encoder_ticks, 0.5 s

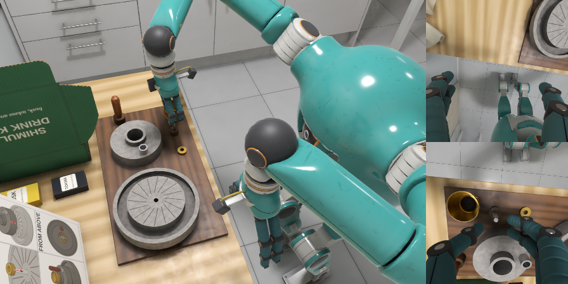R joints 145 89 -108 116 -67 80 139, 452 -261 101, -6 5 -100, -3 100 5, 35, tips 0 -29 146, 12 24 147, -12 24 147. L joints 147 76 -84 108 -60 100 -25, 448 181 236, 0 0 -100, 0 -100 0, 126, tips 0 75 145, 12 -74 147, -12 -74 147. Torso joints 330. Base. Camera 667 445 877, -28 -57 -77, -91 40 4
3696,3060,821,3370,1287,2959,3630,35,0,-29,146,12,24,147,-12,24,147,3716,2917,1097,3277,1371,3181,1765,126,0,75,145,12,-74,147,-12,-74,147,330,0,0,2048

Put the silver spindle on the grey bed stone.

3675,3060,816,3378,1270,2936,3632,17,0,-19,146,12,14,147,-12,14,147,3716,2917,1097,3277,1371,3180,1765,126,0,75,145,12,-74,147,-12,-74,147,330,0,0,2048
